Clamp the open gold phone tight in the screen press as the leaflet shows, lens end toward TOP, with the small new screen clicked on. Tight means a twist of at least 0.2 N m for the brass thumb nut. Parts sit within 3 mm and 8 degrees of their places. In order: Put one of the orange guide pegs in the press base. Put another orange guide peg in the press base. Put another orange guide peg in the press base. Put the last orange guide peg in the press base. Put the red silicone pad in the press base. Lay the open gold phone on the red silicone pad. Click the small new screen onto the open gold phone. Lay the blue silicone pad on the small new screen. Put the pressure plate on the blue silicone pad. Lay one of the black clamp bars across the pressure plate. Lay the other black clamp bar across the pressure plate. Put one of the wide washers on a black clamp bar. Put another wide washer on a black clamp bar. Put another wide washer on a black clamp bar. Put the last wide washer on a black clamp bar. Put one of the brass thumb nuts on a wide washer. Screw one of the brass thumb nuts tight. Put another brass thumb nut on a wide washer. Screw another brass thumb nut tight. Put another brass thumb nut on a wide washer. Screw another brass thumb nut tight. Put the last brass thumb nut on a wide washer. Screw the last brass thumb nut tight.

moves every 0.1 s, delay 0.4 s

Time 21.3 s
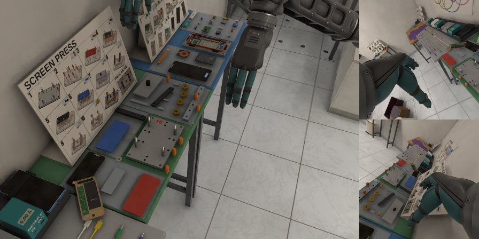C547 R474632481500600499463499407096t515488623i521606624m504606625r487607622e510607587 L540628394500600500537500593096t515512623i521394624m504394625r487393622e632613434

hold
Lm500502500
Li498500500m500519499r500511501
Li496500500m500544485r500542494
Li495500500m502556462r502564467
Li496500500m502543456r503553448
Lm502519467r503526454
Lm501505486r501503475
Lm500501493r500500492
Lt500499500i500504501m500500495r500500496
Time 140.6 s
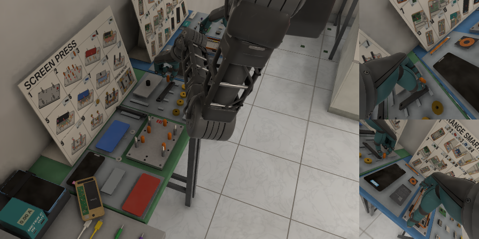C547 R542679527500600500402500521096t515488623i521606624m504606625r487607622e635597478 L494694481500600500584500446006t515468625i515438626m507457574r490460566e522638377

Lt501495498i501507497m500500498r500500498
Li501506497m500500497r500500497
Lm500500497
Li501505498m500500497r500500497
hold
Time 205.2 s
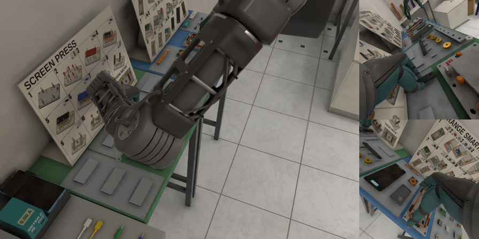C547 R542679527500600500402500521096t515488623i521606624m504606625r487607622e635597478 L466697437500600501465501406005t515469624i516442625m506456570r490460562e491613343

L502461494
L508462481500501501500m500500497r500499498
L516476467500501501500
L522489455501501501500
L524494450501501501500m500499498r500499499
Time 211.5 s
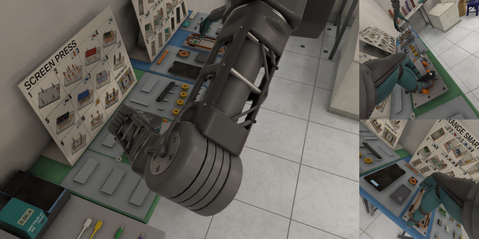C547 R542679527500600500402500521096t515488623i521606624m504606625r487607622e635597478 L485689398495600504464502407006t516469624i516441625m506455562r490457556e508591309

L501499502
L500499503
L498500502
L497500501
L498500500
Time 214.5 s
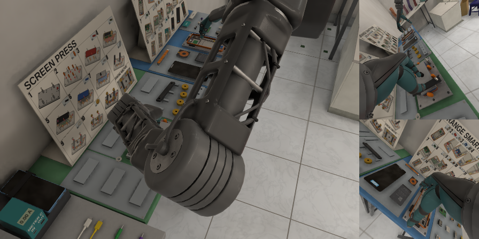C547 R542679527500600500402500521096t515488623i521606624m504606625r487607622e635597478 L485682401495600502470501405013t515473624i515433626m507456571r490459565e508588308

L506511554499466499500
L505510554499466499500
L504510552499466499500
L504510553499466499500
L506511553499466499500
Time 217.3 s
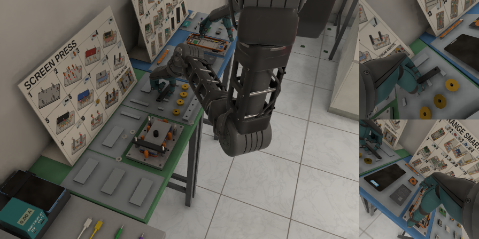C547 R542679527500600500402500521096t515488623i521606624m504606625r487607622e635597478 L492699465503600497588496452012t515473624i515434625m507457574r490460566e541640368

Lt501490497i502511496m500500497r500500497
Lt501488496i502513495
Li502511497m500500497r500500497
Lm500500497r500500497
L501501499m500500497
Lm500500497r500500497
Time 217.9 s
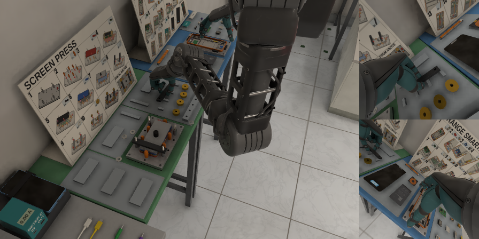C547 R542679527500600500402500521096t515488623i521606624m504606625r487607622e635597478 L492699465503600498588496452005t515468624i516438625m507456573r490460565e541640368

hold
L501501499500500500500i501511496m500500497r500499497
L501497499501500503500
L501493499502500506500
L503493496504498508500m500500497r500499498
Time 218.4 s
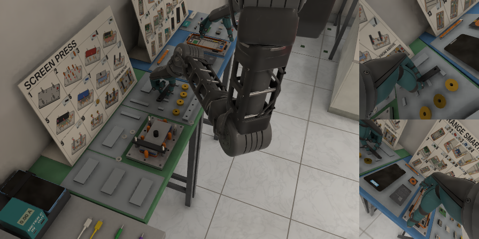C547 R542679527500600500402500521096t515488623i521606624m504606625r487607622e635597478 L492699465504600497588496452005t515467624i516439625m507456568r490460560e541640368

L505495493504497510500
L507499490504496510500
L507500490504496510500m500499499r500499499
L505503491503496507500
L504504493502497505500
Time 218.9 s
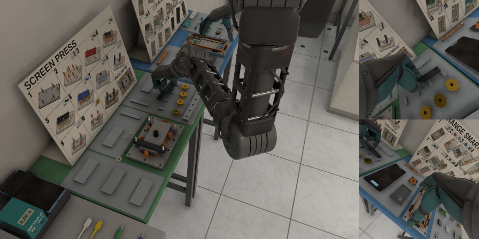C547 R542679527500600500402500521096t515488623i521606624m504606625r487607622e635597478 L492697464495600501588505453005t515468624i516439625m507456564r490458557e543639366

L502503496501498503500
hold
hold
hold
Lt501494499i501505499
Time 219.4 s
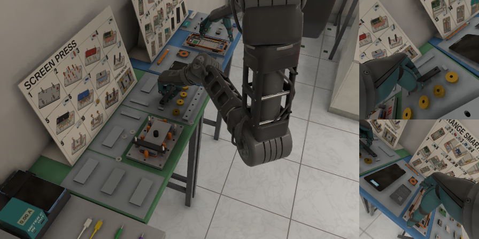C547 R542679527500600500402500521096t515488623i521606624m504606625r487607622e635597478 L495698460482598505589519459005t515468624i516439625m507455563r490457556e550638361

Lt500501500i500501500
Lt500502500i500498500
Lt500504500i500496500
hold
Lt500503500m500500501
Lt500502500i500498500m500501505r500502505
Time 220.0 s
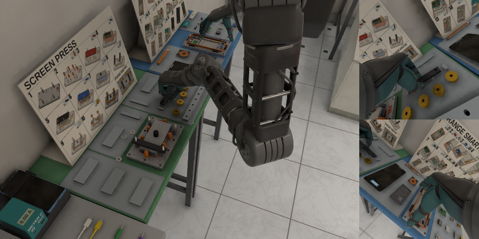C547 R542679527500600500402500521096t515488623i521606624m504606625r487607622e635597478 L495698460481598505589520460007t515469624i516438625m507455563r490457556e550638361

Lt500502500i500498500m500501506r500503506
Li500498500m499500506r500502508
Lm499500506r500501506
L501500502499500497500t500501500i499499500m499500505
L502499506498500493500m500501504r500500502
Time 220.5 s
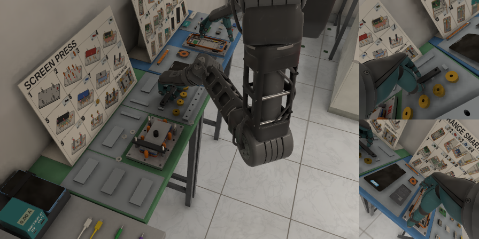C547 R542679527500600500402500521096t515488623i521606624m504606625r487607622e635597478 L495698460481598505589520460013t515473624i516434625m507456565r490458558e550638361

L502498510497499490500m500500502
L502498511497499489500
L501499509498500491500e493503512
L500500505498500495500e494502507
L500500502499500497500m500500501
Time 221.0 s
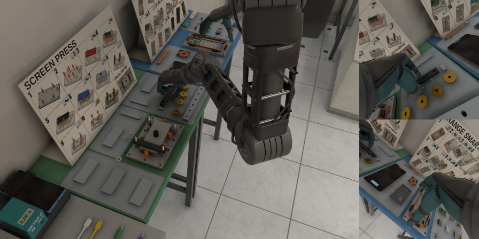C547 R542679527500600500402500521096t515488623i521606624m504606625r487607622e635597478 L496698461487599503590513459015t515474624i515432625m506457573r490460565e550638362

hold
hold
L500500499
hold
hold
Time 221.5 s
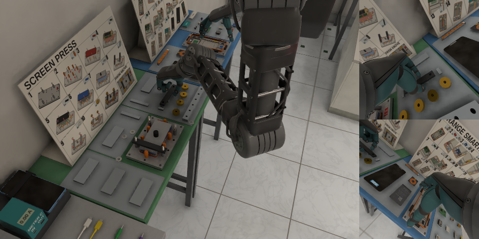C547 R542679527500600500402500521096t515488623i521606624m504606625r487607622e635597478 L497697464499600500592501460015t515474624i515432625m506457574r490460566e548639368

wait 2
L501501499t500495500i500505500
Lt500499500i500501500
Lt500493499i501507499m500500499r500500499
Lt500497500i500504500m500499500r500500501
hold
Lt500498501i500503501r500500501
Lt500497500i501504500
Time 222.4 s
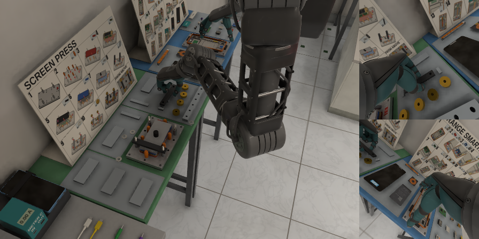C547 R542679527500600500402500521096t515488623i521606624m504606625r487607622e635597478 L497698464499600500592501460011t515472624i515434625m506457574r490460566e548639367

Lt500496500i500499500
Lt501495499i501506498r500500499
Lt501489497i502513496m500500497r500500497
Lt501485494i503519493
Lm500500497r500500497
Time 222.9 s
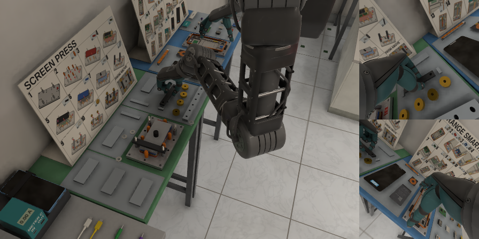C547 R542679527500600500402500521096t515488623i521606624m504606625r487607622e635597478 L497698464499600500592501460006t515468625i516438626m506456574r490460566e548639367

Lt502483494m500500497r500500497
Li502516495m500500497
Lm500500497r500500497
L500498499500501500500
L499490494500506501500i503517494m500500497r500499497
L499482486500513501500
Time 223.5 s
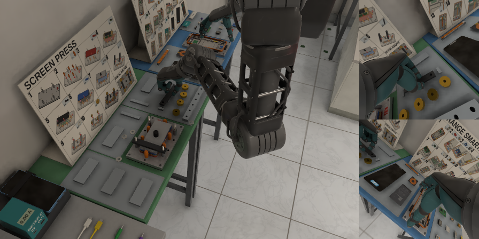C547 R542679527500600500402500521096t515488623i521606624m504606625r487607622e635597478 L497698464499600500592501460005t515468624i516440625m506456571r490460562e548639367

L498482476499523501500
L498485469499531501500m500500497r500499498
L497487465499534501500e455477441
L498488465500535501500e450470443
L497488465500535501500m500499498r500499499
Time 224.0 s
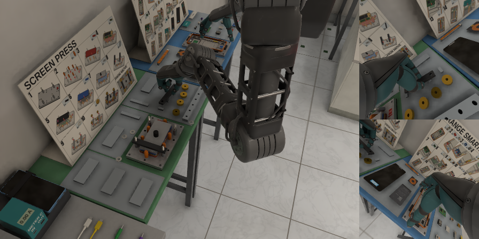C547 R542679527500600500402500521096t515488623i521606624m504606625r487607622e635597478 L497694462498600501588502452005t515467624i516440626m507456567r490459558e546639362

L498488465500535501500
L497488465499535501500
L497489464499536501500
L496488464499536500500
L497488465500535500500
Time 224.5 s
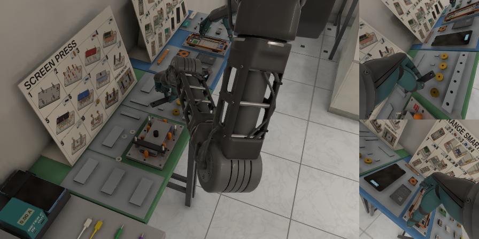C547 R542679527500600500402500521096t515488623i521606624m504606625r487607622e635598478 L496687445496600501547503412005t515467624i516440626m507455564r490458556e525627334

L497491469500531500500
L498497474499527500500
L499506484499517500500
L499513494
L500513499
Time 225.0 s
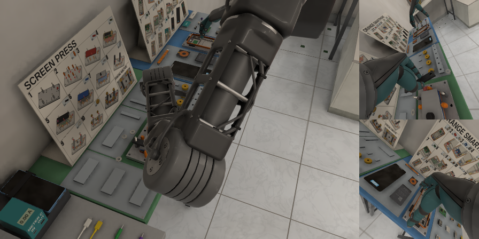C547 R542679527500600500402500521096t515488623i521606624m504606625r487607622e635597478 L494681427494600502486502401005t515467624i516440626m507454562r490457556e504603319

L500508500
hold
hold
hold
hold
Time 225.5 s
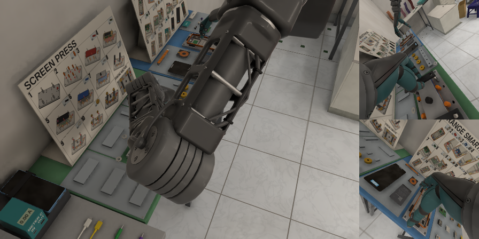C547 R542679527500600500402500521096t515488623i521606624m504606625r487607622e635597478 L494683420495600503462501408005t515467624i516440626m507454562r490457556e501598318

hold
L500501500500499499500
L499501500500499498500
L499501500499498497500
L499500501499498497500
L500500501
hold
L500503500
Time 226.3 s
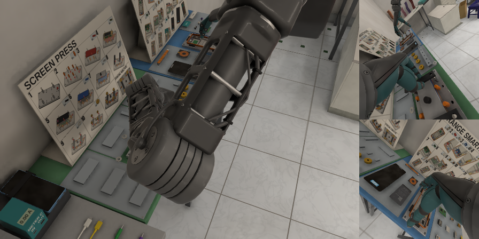C547 R542679527500600500402500521096t515488623i521606624m504606625r487607622e635597478 L494684419496600503463501407005t515467624i516440626m507454562r490457556e500598318

L500505500
L500504500
hold
hold
L500504500
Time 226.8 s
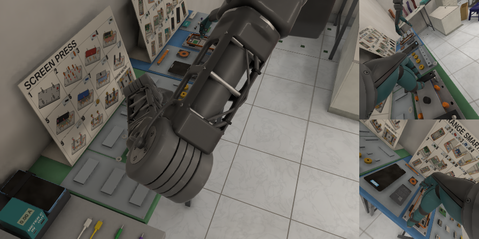C547 R542679527500600500402500521096t515488623i521606624m504606625r487607622e635597478 L494685419499600502464502407005t515467624i516440626m507454562r490457556e500598318

L500508500
L500510500
L500508500
L500505499
L500502499
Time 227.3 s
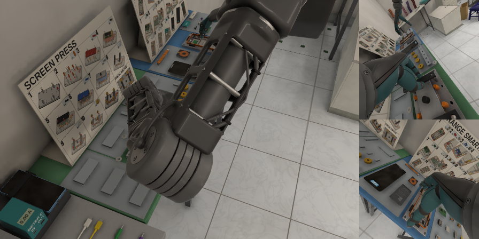C547 R542679527500600500402500521096t515488623i521606624m504606625r487607622e635597478 L494687419499600502464502407005t515467624i516440626m507454562r490457556e500599319

hold
L501500500
L502499501
L501499502
L500500502
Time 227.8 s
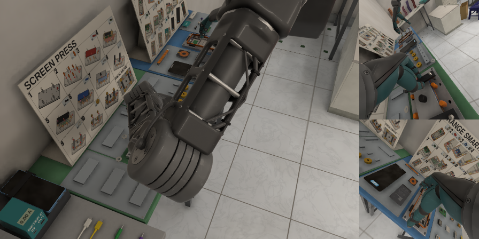C547 R542679527500600500402500521096t515488623i521606624m504606625r487607622e635597478 L494690419499600502464502407005t515467624i516440626m507454562r490457556e500600320

L499500502
L498500501
L498500500
L499500499
L500500498
L501501499
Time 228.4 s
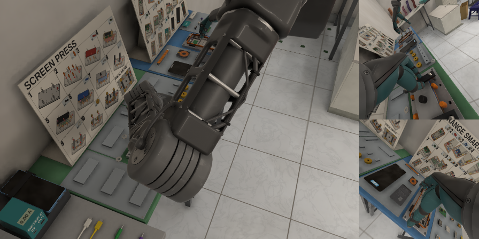C547 R542679527500600500402500521096t515488623i521606624m504606625r487607622e635597478 L494690420499600502464501407005t515468624i516440626m507454562r490457556e500601320

hold
L501501501
hold
hold
hold
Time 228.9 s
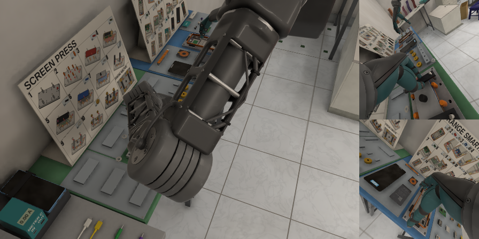C547 R542679527500600500402500521096t515488623i521606624m504606625r487607622e635597478 L493690419499600502464502407005t516468624i516440626m507454562r490457556e500601320

Lt501491498i501508498
Lt500501500i500501500
Lt500502500i500498500
Lt500504500i500496500
Lt500504500
Lt500503500
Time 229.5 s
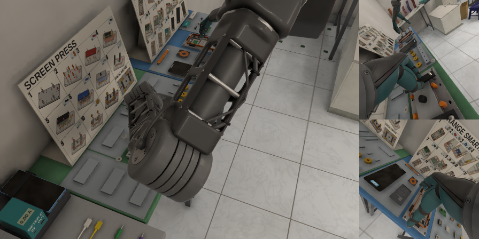C547 R542679527500600500402500521096t515488623i521606624m504606625r487607622e635597478 L494690419499600502464502407006t515468624i516440626m507454562r490457556e500601320

Lt500501500i499497500m500501505r500502504
Lm500502507r500503506
Lm500503506r500502508
Lm500501505
L500493500m500500505r500500504
